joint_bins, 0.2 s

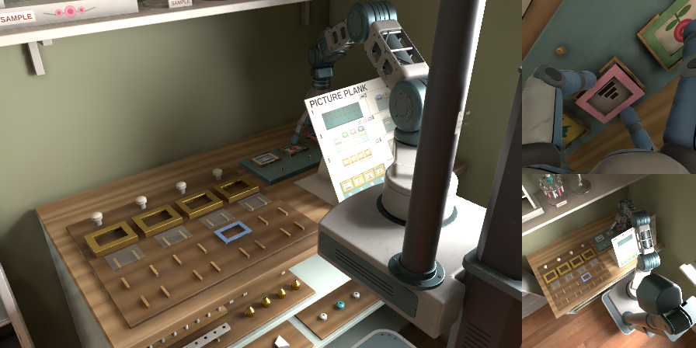R joints 52 -35 51 74 0 55 -17, 625 -266 47, 0 0 -100, 100 0 0, 51, tips 0 -35 157, 111 0 148, 0 36 157, -112 0 147. Torso joints 546. Base. Camera -375 694 645, 72 -51 -48, -59 -80 -4

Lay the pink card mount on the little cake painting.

128 128 129 129 128 125 128 59 128 128 128 128 128 128 128 128 128 128 128 128 128 128 128 128
